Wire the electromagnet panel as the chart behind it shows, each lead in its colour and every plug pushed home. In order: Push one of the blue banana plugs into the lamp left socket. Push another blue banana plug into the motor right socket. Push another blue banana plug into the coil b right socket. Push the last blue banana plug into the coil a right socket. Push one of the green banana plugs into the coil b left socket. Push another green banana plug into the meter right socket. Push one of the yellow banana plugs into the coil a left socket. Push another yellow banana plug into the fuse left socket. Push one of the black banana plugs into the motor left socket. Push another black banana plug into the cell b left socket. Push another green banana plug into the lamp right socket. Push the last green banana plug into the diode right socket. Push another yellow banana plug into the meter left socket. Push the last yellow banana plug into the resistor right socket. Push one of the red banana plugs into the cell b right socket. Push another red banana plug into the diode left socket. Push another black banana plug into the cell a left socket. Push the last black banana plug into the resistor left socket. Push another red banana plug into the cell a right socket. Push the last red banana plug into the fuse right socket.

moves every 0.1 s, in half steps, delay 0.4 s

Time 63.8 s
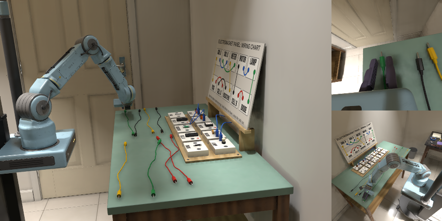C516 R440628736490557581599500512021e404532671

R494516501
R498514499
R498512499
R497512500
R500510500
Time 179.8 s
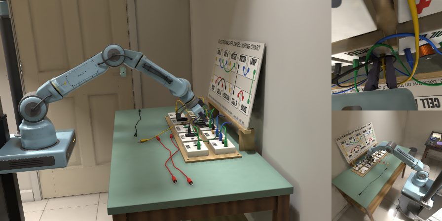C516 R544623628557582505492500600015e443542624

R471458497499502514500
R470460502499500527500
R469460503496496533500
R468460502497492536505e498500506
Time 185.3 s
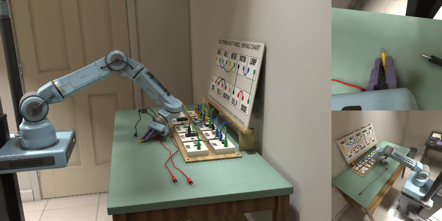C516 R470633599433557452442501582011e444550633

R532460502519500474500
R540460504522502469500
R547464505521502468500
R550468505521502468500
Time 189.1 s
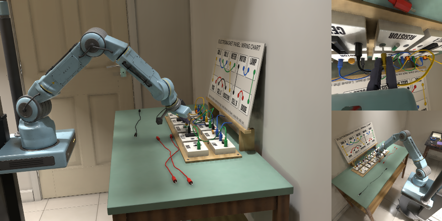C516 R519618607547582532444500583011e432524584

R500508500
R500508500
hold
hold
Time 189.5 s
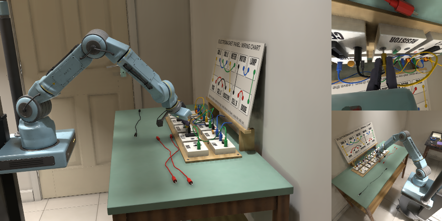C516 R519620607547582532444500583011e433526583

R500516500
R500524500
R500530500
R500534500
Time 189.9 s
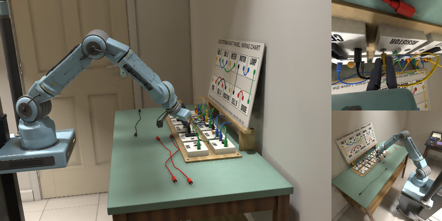C516 R519621607548582532443500582011e433526583

R500532500
hold
hold
R500526500
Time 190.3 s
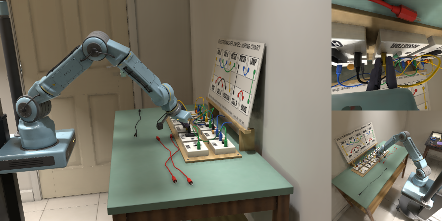C516 R519624607548581532443501582011e434528582

R500516500
R500504500
R500502500
hold
hold
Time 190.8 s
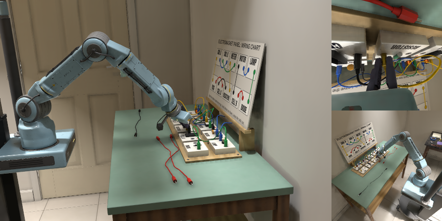C516 R519624607549581533443501582011e434528580

R500502500500500503510
R500502500499500502505
hold
hold
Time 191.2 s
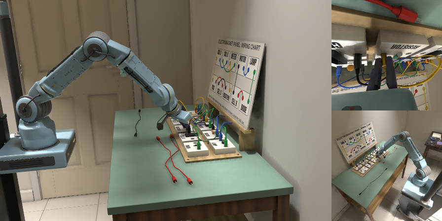C516 R519623607548582532443500582011e434528582

hold
hold
hold
hold
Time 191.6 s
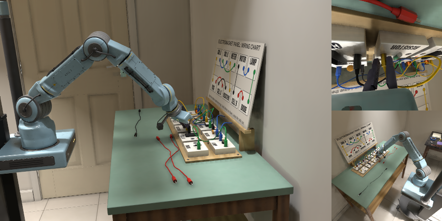C516 R519624607547582532443500582016e434528582

R491486495
R482470491499500504500
R472458487493500512500
R470454489486502520500
R473452491486510524500
R478456490486520524505
R483462492488528521500
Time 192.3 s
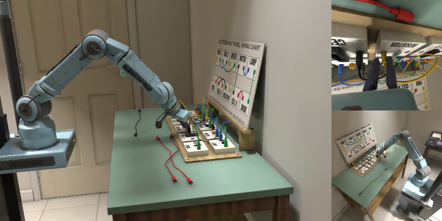C516 R517621606546583532444500583016e432525583

R487466494489532520500
R488470496492532519500
R490472497493532518500
R489472494495532519500
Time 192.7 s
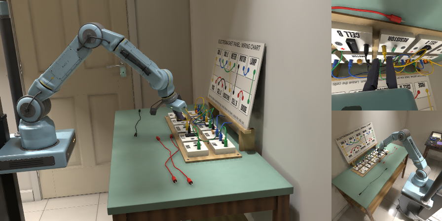C516 R511611603535592520450500587016e427517598

R491472495495532519500
R493474497496534517500
R493476499498534519500
R491478498499532520500
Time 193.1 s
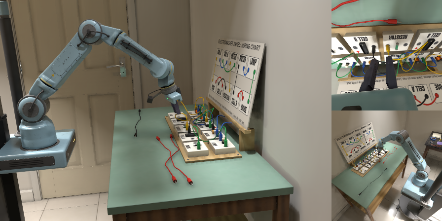C516 R508603602525596508472500596021e425515609

R494478498501532518500
R494480498503532518500
R494482501503532518500
R496486499503532518500
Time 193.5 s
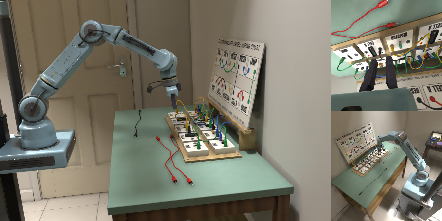C516 R507597602513599500497500600021e425516615

R496488502505532519500
R497492500506532518500
R497496503507532516500
R499500504509532515500
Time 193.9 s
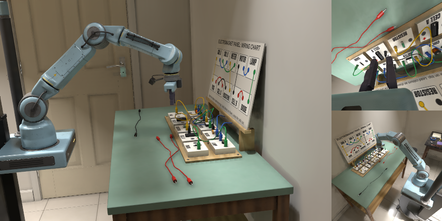C516 R505593601500600500522500598021e428519617

R499504504510532516500e521526494
R499506504510532516500
R499510507511532514500
R501514506513532513500
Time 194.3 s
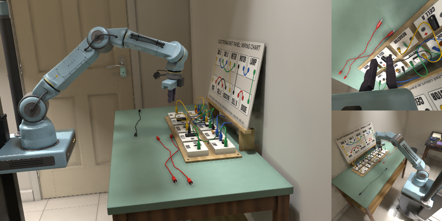C516 R504591602488599506545500589021e433524616

R501520506513532513500
R502524507513532513500
R501526508514534511500
R501530508515534510500
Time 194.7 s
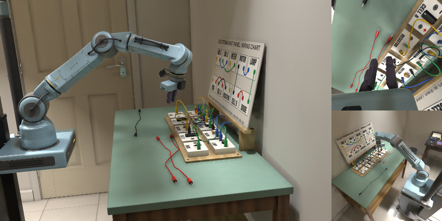C516 R504592603479596518565500576021e437529614

R501534508517534508500
R502536507517532508500
R502538507515532507500
R504542508516532505500
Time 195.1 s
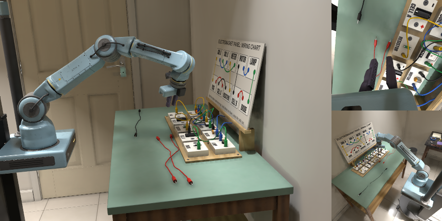C516 R504597605477592532582500557021e440533611

R502542510517532504500
R501542508517532504500
R502542507517532504500
R502538504516530503500e507514503
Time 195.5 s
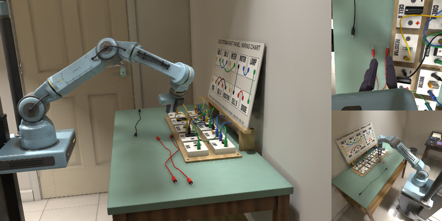C516 R505605606482586548594500535021e442536609

R502536504513524500500
R501534506508516499500
R502532504504510501500
R500524500
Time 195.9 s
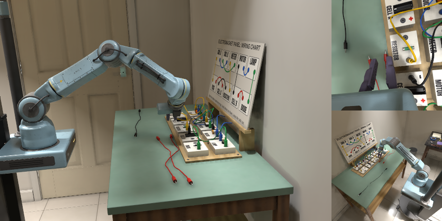C516 R505614608492578562599500512021e443539609

R500514500
hold
hold
hold
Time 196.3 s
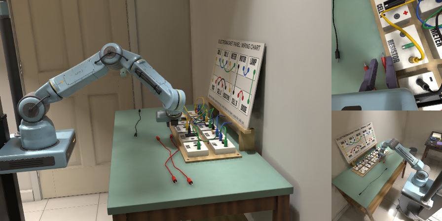C516 R506620609501574568600500499021e445542609

hold
hold
R491512498500498490496
R484524497501496480500
R487528497502494476500
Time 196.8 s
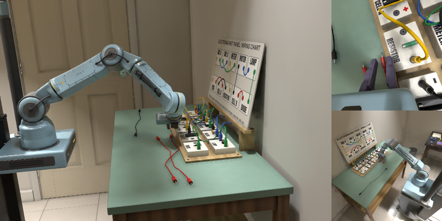C516 R506623609501573568600500498021e446543609

R494526498500494477500
R497522497
R498516499
R500512500500500500500
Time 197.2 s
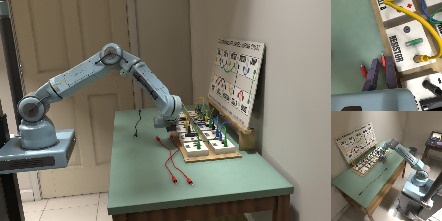C516 R504627609507573568600491500017e445542609

R499510502
R493506499
R487506500
R482506501
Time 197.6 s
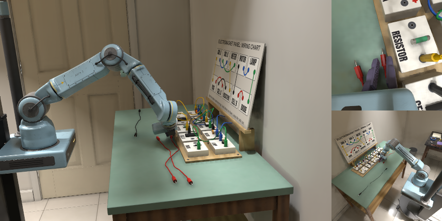C516 R503631608511572569599483502017e445542608

R483506502
R494508501499500514500
R503508500500500526500
R506510499498500524500
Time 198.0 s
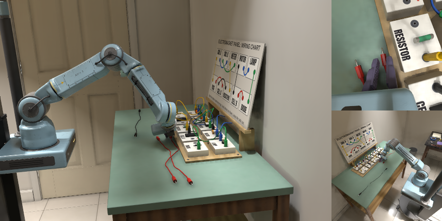C516 R502632608511572569598482502017e445542608

R501508498499500517500
R500506500
R500504500500500503500
hold
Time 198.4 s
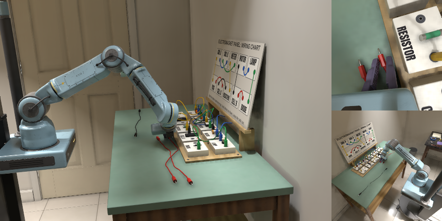C516 R501633608503573569600494502017e446544608

R500504500500500500483
hold
hold
hold
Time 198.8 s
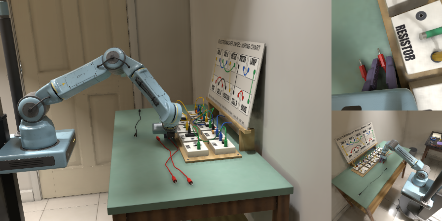C516 R501633608499573568600500502017e447546608

hold
hold
hold
hold
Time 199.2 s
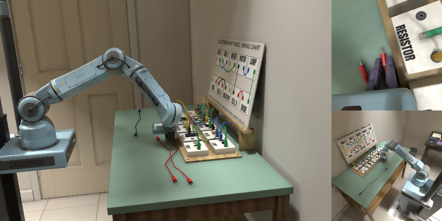C516 R501633608499573569600500502011e447546608

R500486500
R501466498497498500500
R503440497493492499500e484468510
R503430493488484498500e482466513
R504430488481478498500
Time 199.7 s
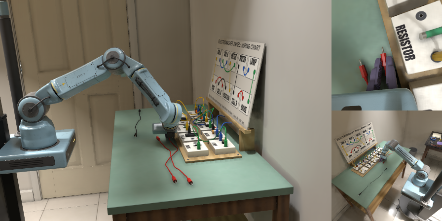C516 R501633608499573569600500502011e447546608

R504436485477472497500
R505444484475470496500
R506450479477472494500
R508454478476472491500
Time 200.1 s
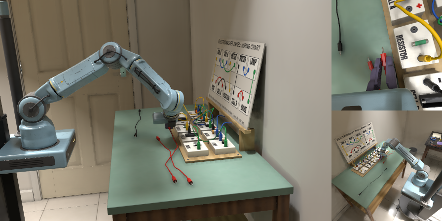C516 R501620607494577563599500510011e444540610

R509460476476472491500
R509466476476472491500
R510470475478472490500
R509474473477470487500
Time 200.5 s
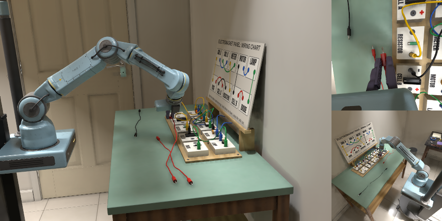C516 R502610604486587548596500528011e441535611

R510480472477470487500
R511484473479472485500
R511486473480472484500
R511490473483472483500
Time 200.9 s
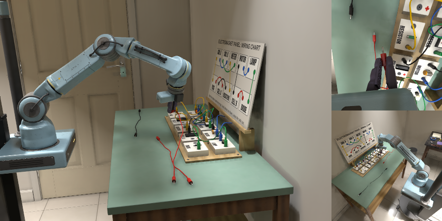C516 R504601598485595527586500551011e439532612

R511494473483472483500
R510498475482472481500
R510498478484472479500
R510502478484472479500
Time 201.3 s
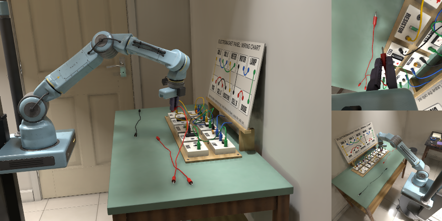C516 R507597592492599509573500568011e436529615

R512506479486472479500
R511508480488472477500
R511508480489472476500e483480499
R511510483490472477500
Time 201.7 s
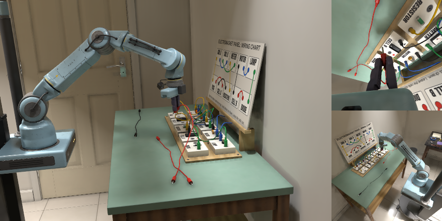C516 R509597587504600498559500581011e433525616

R511514486490472477500
R511514486492472475500
R510516488494472475500
R510518488497472475500
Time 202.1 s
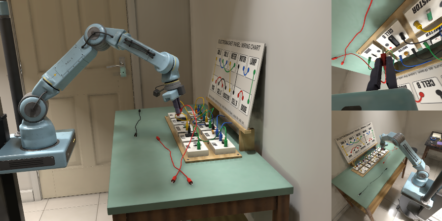C516 R512599582524597491537500593011e429521616

R510520490497472475500
R508516493499474476500
R507514495499478479500
R508514496501480480500
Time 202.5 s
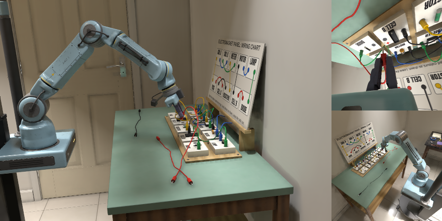C516 R514602579542590493517500599011e427517610

R507514498502480481500
R504514498502480481500
R506514499504482483500
R507516498504484483500
